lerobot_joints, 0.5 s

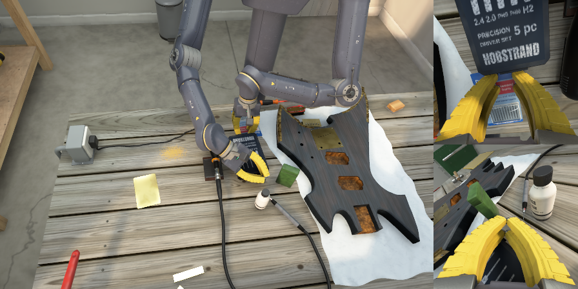R joints 41 6 -48 60 -106 58 -53, 670 133 43, 14 88 -46, 81 -37 -46, 0. L joints 41 16 -71 106 82 -131 -36, 473 20 11, 16 7 -98, 38 -92 0, 26. Camera 1156 57 903, -55 -12 -83, -27 96 4
{"right_j1.pos": 41.4, "right_j2.pos": 6.0, "right_j3.pos": -48.2, "right_j4.pos": 59.5, "right_j5.pos": -106.3, "right_j6.pos": 57.8, "right_j7.pos": -53.2, "right_grip.pos": 0, "left_j1.pos": 41.1, "left_j2.pos": 15.9, "left_j3.pos": -71.0, "left_j4.pos": 105.9, "left_j5.pos": 82.2, "left_j6.pos": -130.8, "left_j7.pos": -35.7, "left_grip.pos": 23}

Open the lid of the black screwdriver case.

{"right_j1.pos": 39.9, "right_j2.pos": 6.8, "right_j3.pos": -48.3, "right_j4.pos": 60.8, "right_j5.pos": -106.3, "right_j6.pos": 57.2, "right_j7.pos": -53.3, "right_grip.pos": 0, "left_j1.pos": 41.4, "left_j2.pos": 16.6, "left_j3.pos": -69.9, "left_j4.pos": 104.8, "left_j5.pos": 81.3, "left_j6.pos": -128.9, "left_j7.pos": -39.0, "left_grip.pos": 22}
